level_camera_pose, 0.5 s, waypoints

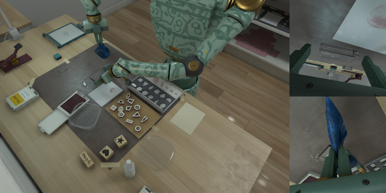R -219 630 814, 7 98 -20, 95 0 31, 5. L -202 730 681, -60 69 40, -56 0 -83, 100. Base. Camera 753, 2 80 60, 100 -2 0
R445657453507598480595500531005 L450683420440569540444500417100 B500500500

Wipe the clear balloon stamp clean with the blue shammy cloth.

R446657455528593477562500578000 L449683420440569540444500417100
